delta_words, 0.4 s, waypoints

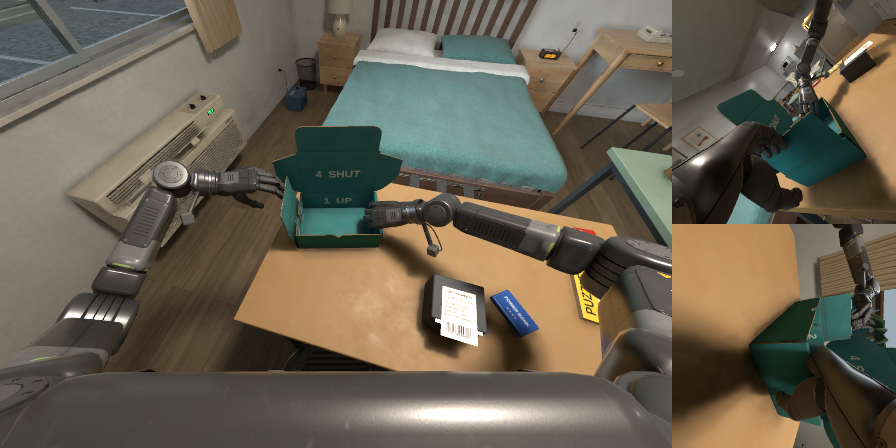R 131 581 422, -11 79 60, -99 -1 -17, 5, tips 12 40 123, 21 61 124, 4 59 124, -12 59 121, -27 58 109. L -186 477 416, 46 86 23, -86 50 -11, 60, tips 15 -9 124, 21 -84 125, 4 -84 125, -12 -85 121, -27 -86 109. Base. Head 0 54. Camera 1410, 0 82 57, 100 0 0

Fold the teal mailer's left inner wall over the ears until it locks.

R down 8 near 1 tipaway 0 close 4t502511496i500495498m500496498r500499500l500500500 L right 68 down 7 away 1 tipnear 1 tipleft 7 open 8t500504500i500495500m500497500r500496500l500497500 B500500500
